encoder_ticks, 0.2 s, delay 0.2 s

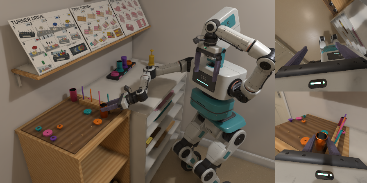R joints 83 18 -89 72 17 -88 -88, 736 -220 78, 76 -52 -39, -56 -83 0, 49. L joints 162 30 -108 92 -27 109 -117, 275 134 351, 0 0 -100, 0 -100 0, 128. Torso joints 247. Base. Camera 1142 981 876, -42 -77 -48, -88 47 0
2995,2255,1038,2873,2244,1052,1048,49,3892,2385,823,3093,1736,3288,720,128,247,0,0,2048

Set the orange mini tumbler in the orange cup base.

3016,2254,1050,2875,2258,1042,1026,38,3893,2385,823,3094,1736,3288,720,128,247,0,0,2048
